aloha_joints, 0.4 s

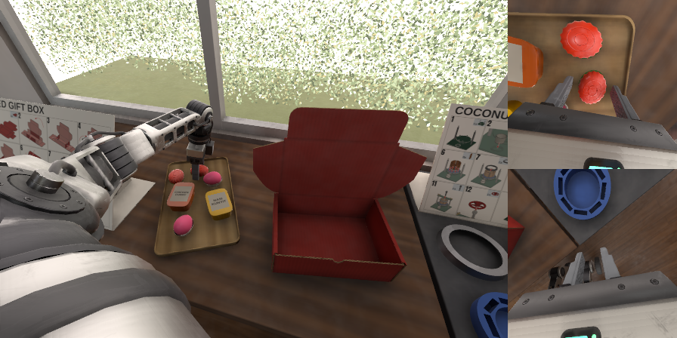R joints 102 64 -111 129 -102 74 -114, 372 -236 148, 18 0 -98, 0 -100 0, 31. L joints 36 57 -29 57 -127 89 -64, 415 583 21, -10 14 -99, 77 63 1, 70. Torso joints 372. Base. Head 42 40. Camera 103 56 514, 57 51 -65, 66 -75 0
[0.625, 1.001, -0.498, 0.995, -2.219, 1.557, -1.123, 0.63, 1.786, 1.121, -1.942, 2.254, -1.774, 1.298, -1.982, 0.28, 0.372, 0.000, 0.000, 0.000, 0.725, 0.704]

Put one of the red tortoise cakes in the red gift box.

[0.625, 1.001, -0.498, 0.995, -2.219, 1.557, -1.123, 0.40, 1.786, 1.121, -1.942, 2.254, -1.774, 1.298, -1.982, 0.28, 0.372, 0.000, 0.000, 0.000, 0.724, 0.705]
